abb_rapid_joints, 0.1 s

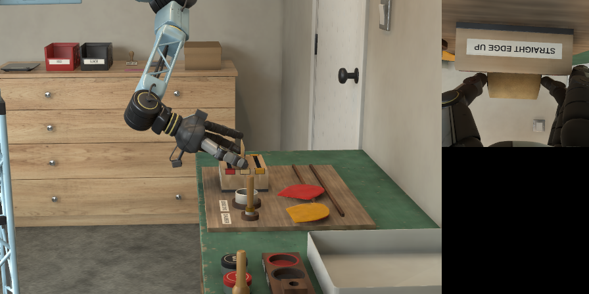R joints -21 107 -33 122 22 -89 -36, 538 -255 90, 84 -31 -45, 34 94 0, 105, tips 0 -67 175, 30 111 168, 0 61 178, -30 111 168. Torso joints 830. Camera -202 -1860 569, 38 89 -25, 92 -40 0
MoveAbsJ [-20.8,107.0,-32.5,121.6,21.7,-88.5,-35.6], vmax, fine, tool0;
g_MoveTo 104.9;
Set_thumb [0.0,-67.1,175.5];
Set_index [30.3,110.8,168.3];
Set_middle [0.0,61.1,177.8];
Set_ring [-30.3,110.9,168.2];
Set_torso [830.4];

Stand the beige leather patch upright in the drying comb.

MoveAbsJ [-20.9,107.0,-32.6,121.6,21.6,-88.5,-35.6], vmax, fine, tool0;
g_MoveTo 102.8;
Set_thumb [0.0,-67.2,175.5];
Set_index [30.3,111.8,167.8];
Set_middle [0.0,60.6,177.8];
Set_ring [-30.3,111.9,167.7];
